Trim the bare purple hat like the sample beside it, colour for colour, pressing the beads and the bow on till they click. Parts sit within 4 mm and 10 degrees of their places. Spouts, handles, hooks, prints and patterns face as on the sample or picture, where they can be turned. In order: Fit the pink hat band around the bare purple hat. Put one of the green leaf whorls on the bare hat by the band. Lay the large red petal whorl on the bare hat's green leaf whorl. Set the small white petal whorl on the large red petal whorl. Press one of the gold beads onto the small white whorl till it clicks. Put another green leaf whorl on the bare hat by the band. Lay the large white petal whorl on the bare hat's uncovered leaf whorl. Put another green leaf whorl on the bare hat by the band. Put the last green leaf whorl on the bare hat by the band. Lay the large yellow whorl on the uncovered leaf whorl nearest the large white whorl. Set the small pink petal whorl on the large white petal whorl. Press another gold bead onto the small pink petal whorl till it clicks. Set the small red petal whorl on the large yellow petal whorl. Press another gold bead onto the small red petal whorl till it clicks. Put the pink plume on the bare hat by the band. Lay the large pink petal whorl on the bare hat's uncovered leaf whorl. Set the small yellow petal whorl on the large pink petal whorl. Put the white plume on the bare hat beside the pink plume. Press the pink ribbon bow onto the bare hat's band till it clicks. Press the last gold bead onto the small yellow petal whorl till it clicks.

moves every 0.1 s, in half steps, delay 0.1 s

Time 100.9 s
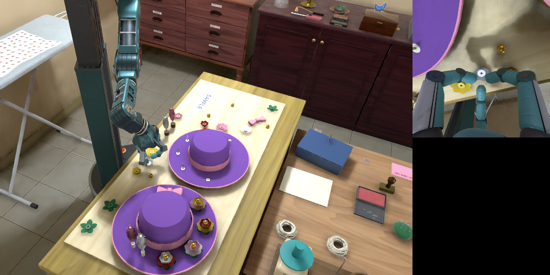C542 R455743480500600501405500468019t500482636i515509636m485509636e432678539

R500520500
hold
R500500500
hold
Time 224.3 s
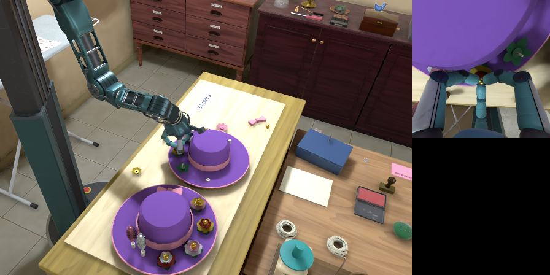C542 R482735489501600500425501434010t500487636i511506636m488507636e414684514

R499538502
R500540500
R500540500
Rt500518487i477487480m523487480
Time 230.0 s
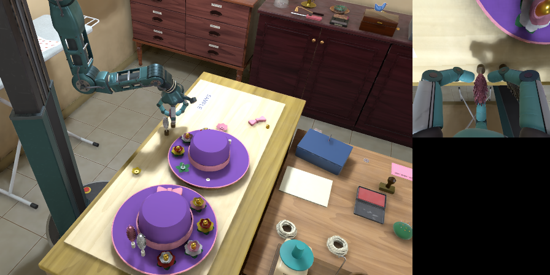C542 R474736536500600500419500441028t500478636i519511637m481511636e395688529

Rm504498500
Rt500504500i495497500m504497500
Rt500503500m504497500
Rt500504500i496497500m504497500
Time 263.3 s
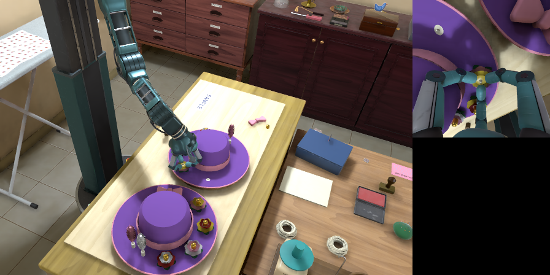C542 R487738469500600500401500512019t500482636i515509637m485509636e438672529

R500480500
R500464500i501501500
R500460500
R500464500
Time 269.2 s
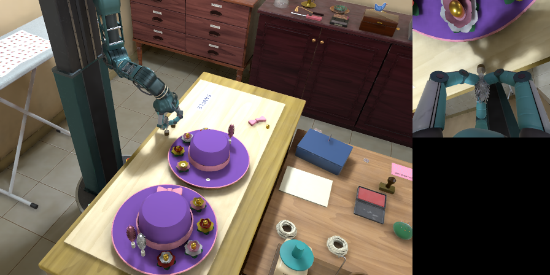C542 R468736523500600500402500483011t500487635i512507636m487507636e413689573

R526436495500490500500
R550434490500480500500
R576448485501470498500
R597468481501464498500
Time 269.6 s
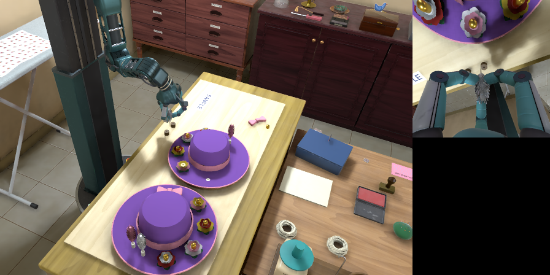C542 R473724522500600499403500475011t500487635i512507636m487507636e418688566

R606476480502462501500
R609476482500462500500
R610478483500462500500
R609484485501464498500
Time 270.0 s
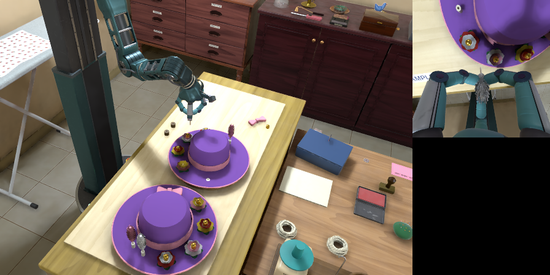C542 R495717517500600500414500450011t500487635i512507636m487507636e435683551

R609494485501466498500
R604506486500468497500
R578518489498476499500
R548528493498484499500
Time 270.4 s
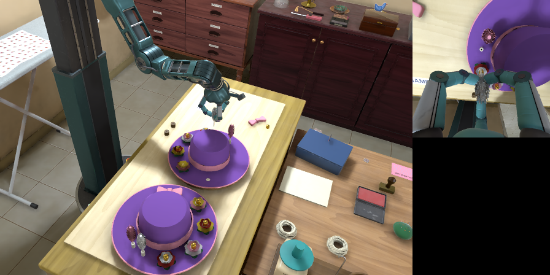C542 R519716514499600500429500429011t500487635i512507636m487507636e455670541

R520522497
hold
hold
hold
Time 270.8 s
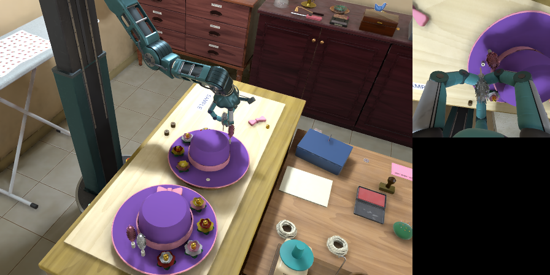C542 R525720513500600500435499424011t500487635i512507636m487507636e461665538

R500500500
Ri486494491m514493491
Ri486494491m514493491
Ri486494490m514493490
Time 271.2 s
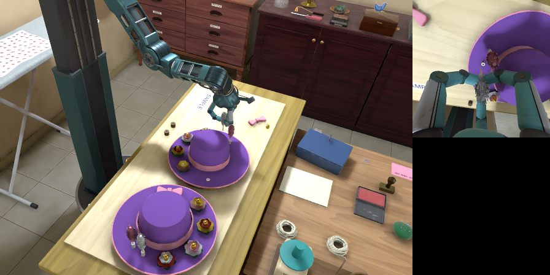C542 R525720513500600500435500424011t500487635i512507636m487507636e460665538

R500502500i486494490m514493490
R501510496498506503500i486494490m514493490
R502520491495512506500i486494490m514493490
R500526493i486494490m514493490
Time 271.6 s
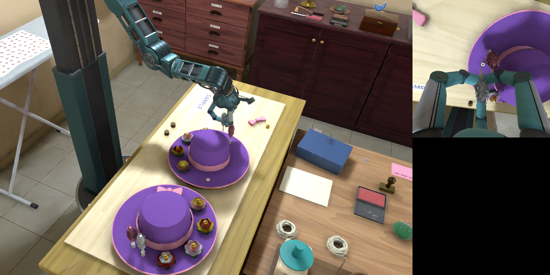C542 R525721513499600499433499425011t500487635i512507636m488507636e461665538

R501530496497504500500i486494490m514493490
R500532497i486494490m514493490
R499534502i486494490m514494490
R499522502500500500500i486494490m514494490
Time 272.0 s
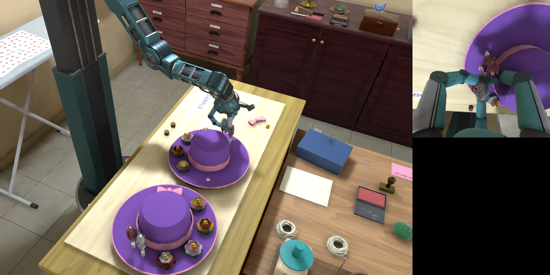C542 R525727511497600497430496429011t500487635i512507636m487507636e461665539

R500512500i486494490m514494490
Ri486494490m514494490
R500504500i486494491m514494491
Ri486494491m514494491
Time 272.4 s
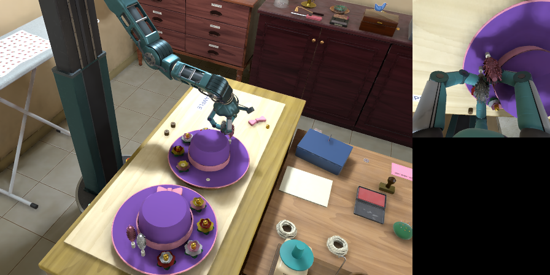C542 R525729511497600497430496429011t500487635i512507636m487507636e461665539

R500508500i486494491m514494491
R500514500i486494491m514494491
Ri486494491m514494491
Ri486495491m514494491
Rt500507496i486495491m514494491
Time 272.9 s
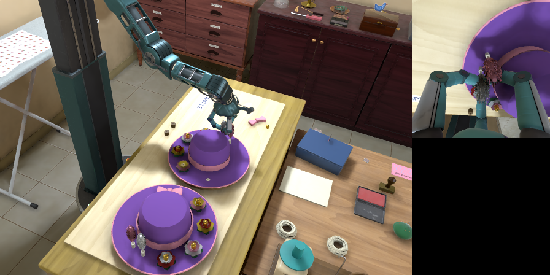C542 R525729511498600497430496429011t500487635i512507636m487507636e461664538

Ri486495491m514494491
Ri486495491m514494491
Ri486495491m514494491
Rt500505497i489496494m511495494
Rt500502499i496498498m504498498
Rt500499500i500500501m500500501
Rt500498500i501501500m499501500
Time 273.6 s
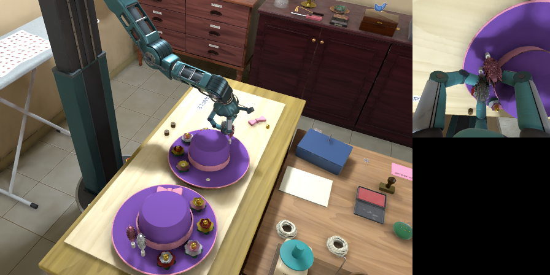C542 R525729511498600497430496429011t500487635i512507636m487507636e461664538

Rt500498500i502501500m498501500
Rt500497500i502501500m498501500
Rt500496500i504502500m496502500
hold
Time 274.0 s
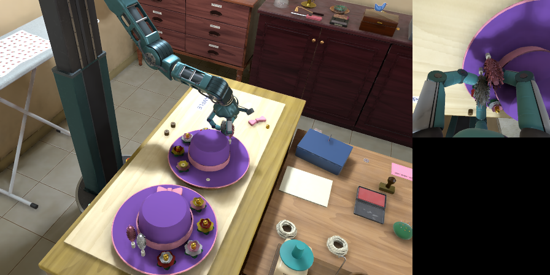C542 R525731511497600497430496429016t500485635i514508636m485508636e461665539

Rt500497501
hold
R500496500
R500478500500500503500t500499501m500500501
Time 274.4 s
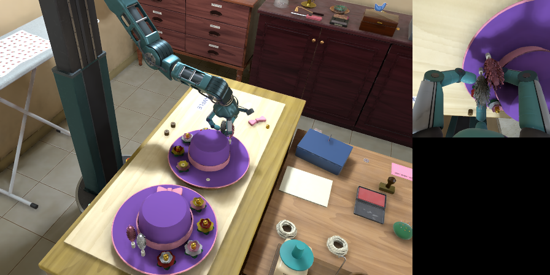C542 R525731511497600497430496429023t500481635i517510636m482510636e461665538

R502454501499500504500
R506422505499500504500
R512404511499498504500
R530408530502494501500
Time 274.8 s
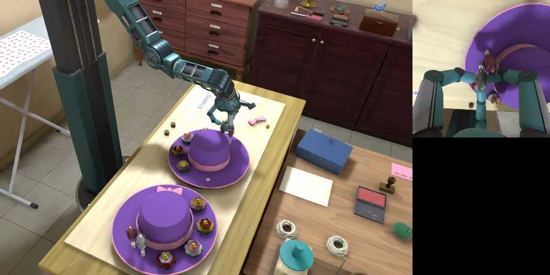C542 R526721512495600497430494429024t500480636i517510636m482510637e462664539

R551422551505490496500
R563432563505490494500
R565436567505490494500
R565436567504488495500
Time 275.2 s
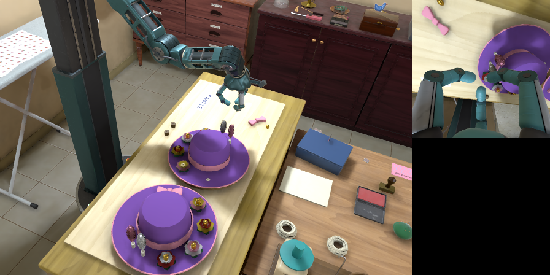C542 R535703521497600498435497424024t500480636i517510636m482510637e469659541

R563434566502490497500
R563434566501492498500
R566436565501492498500
R566436565501490498500
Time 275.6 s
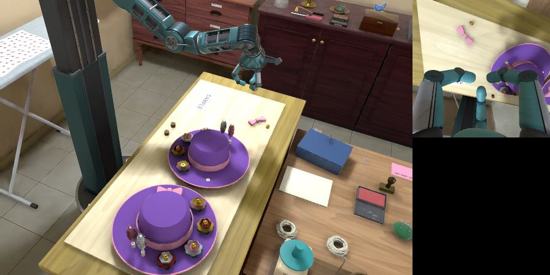C542 R549689535499600500440500420024t500480636i517510636m482510637e480648545

R561438562500492500500
R548450549500494500500
R533464535
R517482518500498497500
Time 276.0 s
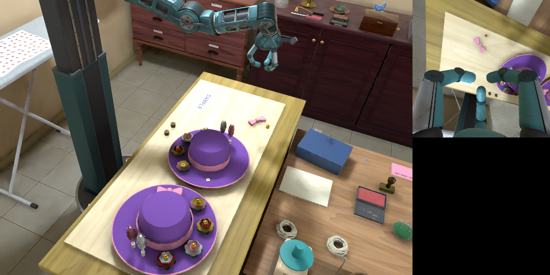C542 R562677548499600500445499416024t500480636i517510636m482510637e491631551

hold
R500500500
hold
hold
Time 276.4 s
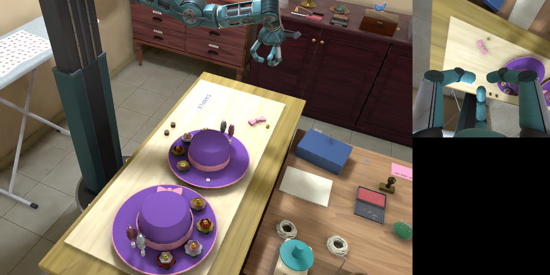C542 R565674550500600500446500416024t500480636i517510636m482510637e492628552

R500506500
R500514500e501510498
R500524500e501522498
R500532500e501532498
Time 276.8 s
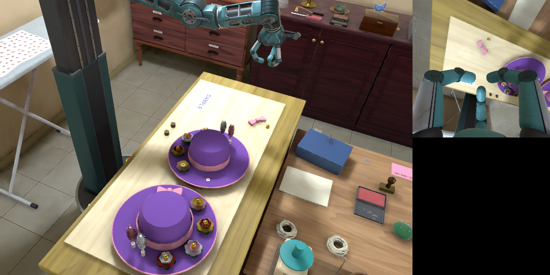C542 R565676550500600500446500416024t500480636i517510636m482510637e492629552

R501540498e500538500
R500550500e500542500
R500544500e500538500
R500536500e500536500
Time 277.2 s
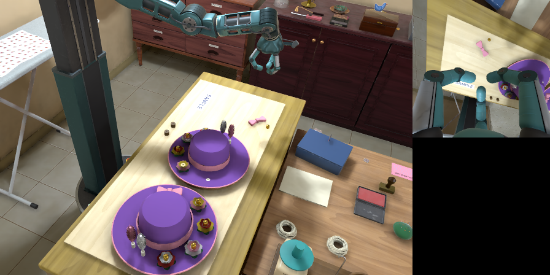C542 R565685550500600500446500416024t500480636i517510636m482510637e492637552

R500534500e501536498
R498536499e500538500
R500534500e500536500
R500536500e500536500
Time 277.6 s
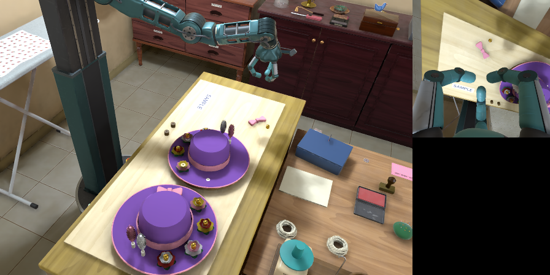C542 R565693550500600500446500416024t500480636i517510636m482510637e492645552

R500536500e500536500
R500536500e500536500
R500536500e500538500
R500536500e500538500
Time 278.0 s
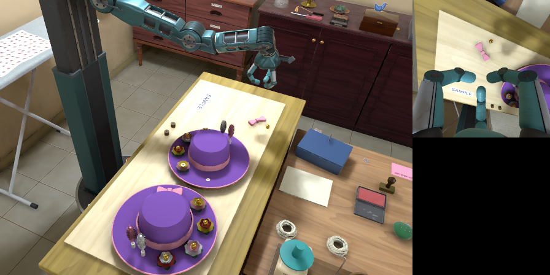C542 R565701550500600500446500416024t500480636i517510636m482510637e492653552

R500538500e500538500
R500538500e500538500
R500538500e500538500
R500536500e500538500
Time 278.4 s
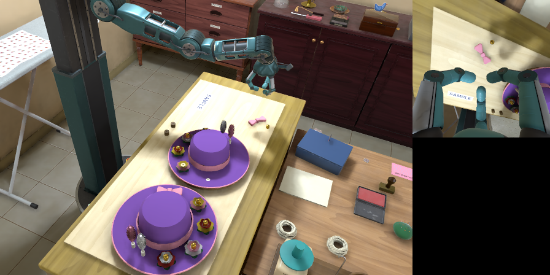C542 R565709550500600500446500416024t500480636i517510636m482510637e492661552

R500538500e500538500
R500536500e500538500
R500538500e500538500
R500538500e500538500
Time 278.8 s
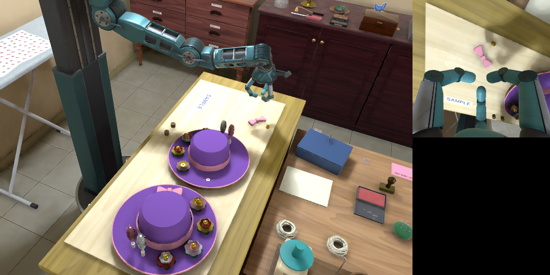C542 R565718550500600500446500416024t500480636i517510636m482510637e492671552

R500538500e500538500
R498540499e500540500
R498538499e500538500
R500534500e500536500
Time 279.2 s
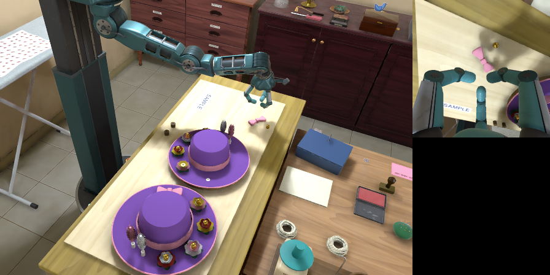C542 R565725550500600500446500416024t500480636i517510636m482510637e492678552

R500534500e500536500
R499530502e500534500
R500524500e503530500
R500514500e503522500
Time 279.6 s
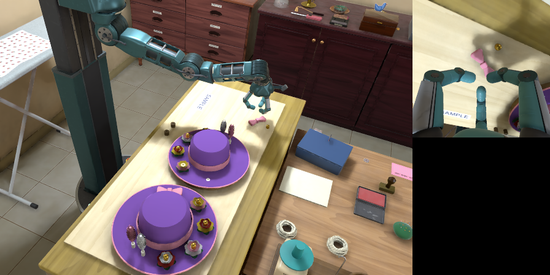C542 R565733550500600500446500416024t500480636i517510636m482510637e492685552

hold
hold
hold
hold
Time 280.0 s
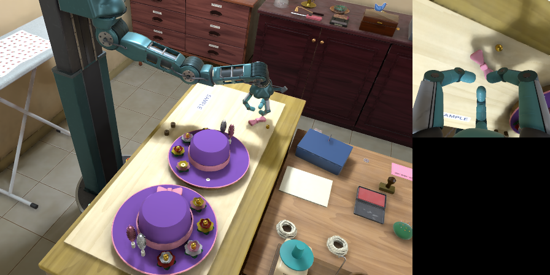C542 R565734550500600500446500416024t500480636i517510636m482510637e492688552

hold
R502524501t500496500i504502500m496502500
R503546502502498501500t500493500i507504500m494503500
R503554502
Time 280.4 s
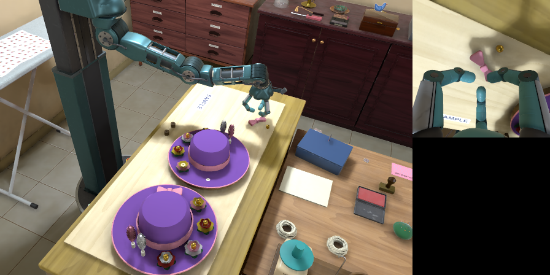C542 R565738550500600500446500416027t500478636i519511636m481511637e492688552

R502546501500498500500
R500540500
R500532500
R502518501
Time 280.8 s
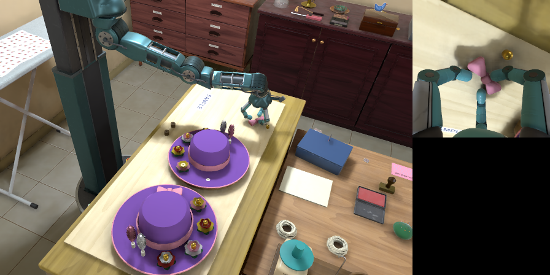C542 R565747551499600500447500415038t500473636i524514636m477513637e492688552

hold
hold
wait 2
Rt500504500i498499500m503498500
Rt500506500i496498500m505497500
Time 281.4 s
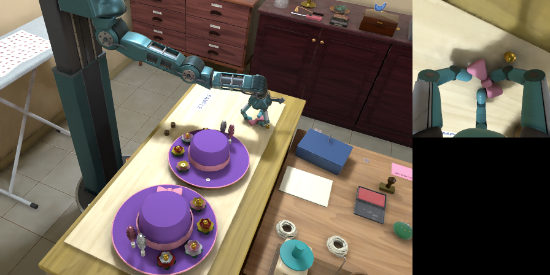C542 R565749551500600500447500415038t500473636i524514636m477514637e492688552

hold
Rt500504500i496498500m505497500
Ri496498500m505497500
Rt500503500i501500500m505497500
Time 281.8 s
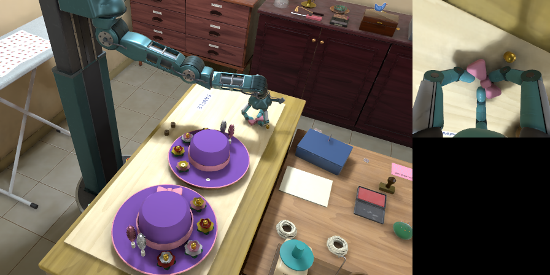C542 R565749551500600500447500415027t500479637i520512637m482510637e492688552

Rt500503500m505497500
Rt500504500m505497500
Rt500504500m505497499
Rt500504500m505497499
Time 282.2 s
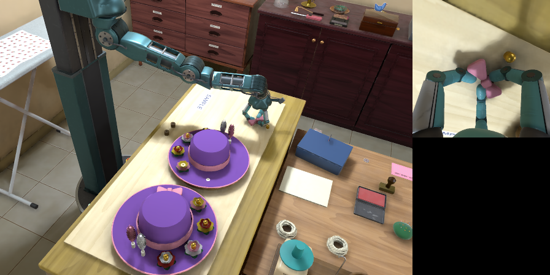C542 R565749551500600500447500415022t500482637i522513637m487507637e492688552

Rt500504500m505497499
Rt500504500m501500500
Rt500504500
Rt500504500
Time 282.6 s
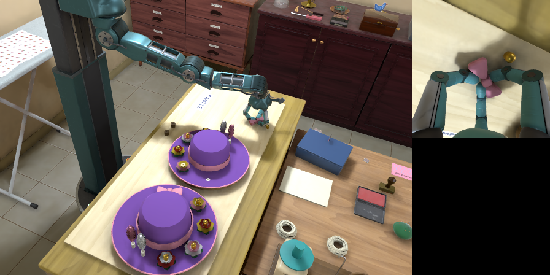C542 R565749551500600500447500415017t500487637i522513637m490506637e492688552

Rt500504500m500500499
Rt500505500
Rt500500499i498499499m503498498
Rt500501497i494497497m505497496
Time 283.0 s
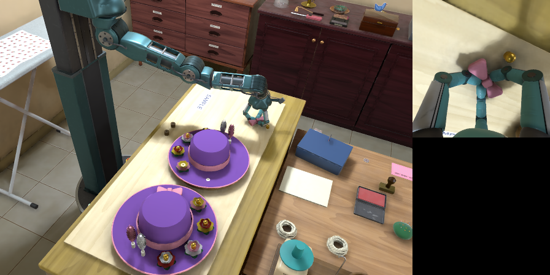C542 R565749551500600500447500415014t500492637i523513637m490506636e492688552

Rt500502496i491495495m507496495
Rt500504497
Rt500503498i493496496m505497497
hold
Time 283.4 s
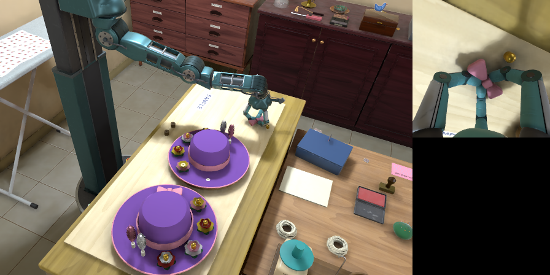C542 R565749551500600500447500415011t500491635i521512636m492504635e492688552

Rm504498498
hold
hold
R499478494
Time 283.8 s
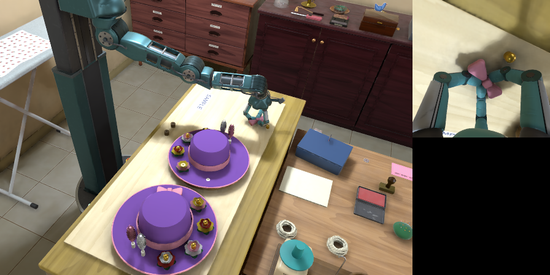C542 R565749551500600500447500415011t500492635i521512636m492504635e492688552

R495454486500502500500
R483440460500506500500
R471438433500510500500
R466436416500512500500
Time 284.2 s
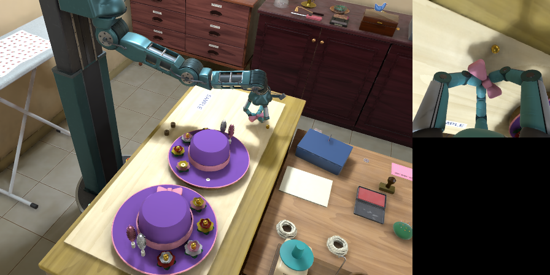C542 R563739545500600500445500417011t500492635i520512635m492504635e491690550

R464438412502514501500
R461440413500514503500
R460440414499514502500
R458438416500514500500t500503499i494496497m505497497
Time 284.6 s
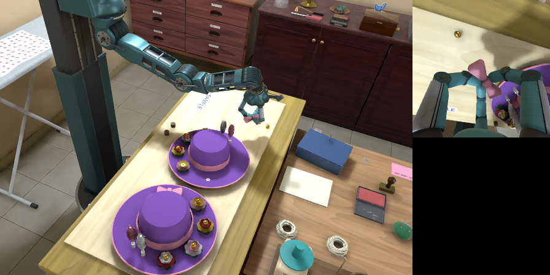C542 R555726526500600500437500423010t500492635i520512635m492504635e487690540

R456442416500514500500i494496497
R452456411499514502500i494496497
R447472407499516502500
R444488405500516500500i494496496
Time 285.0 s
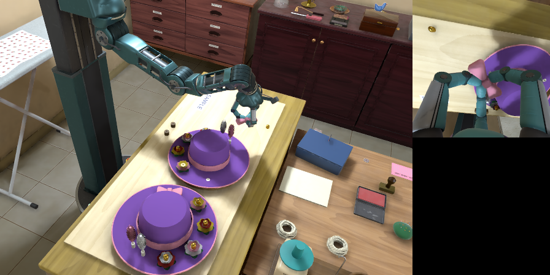C542 R544715508500600500429500430010t500492635i520512635m493504635e483686529

R443500404500516500500i494496496
R440506407500516503500i494495497
R437508407499516502500
R434508408500516500500
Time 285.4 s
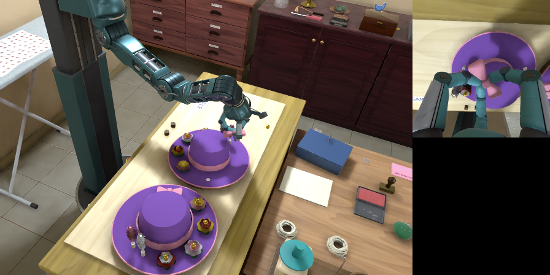C542 R531715487499600501421500439010t500492636i520511635m493504635e475685518

R435510410500516500500
R435516413500516500500
R439528421497516500500
R455538446497512500500
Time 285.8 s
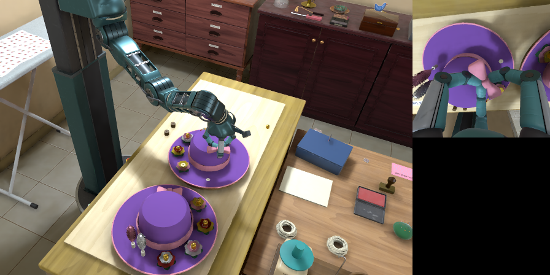C542 R517718468500600501414500449010t500492636i520511636m493504635e465684508

R476540472
R491526488500502500500i494495496
Ri494495496
Ri494495496
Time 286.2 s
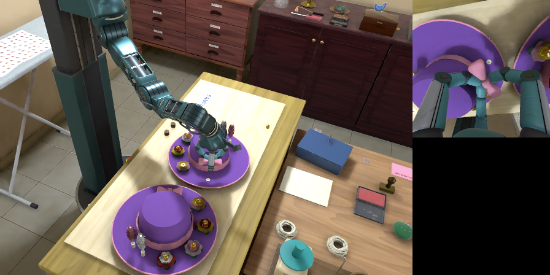C542 R512724462500600500412500453010t500492636i520511636m493504635e460686506

Ri494495496
Ri495495496
Ri495495496
Ri495495497
Ri495495497
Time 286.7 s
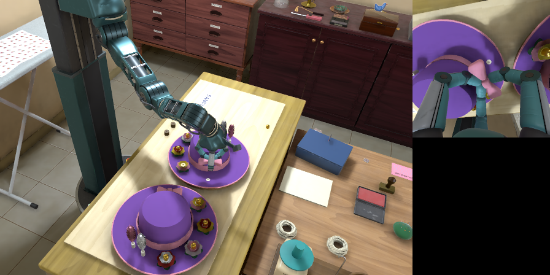C542 R512724462500600500412500453010t500492636i520511635m493504635e460686506

R500504500t500505497i492494495m507496495
R498524496t500510492i485489489m514492488
R497546490t500516487i478485481m521488480
R497558488i478486481m520488480
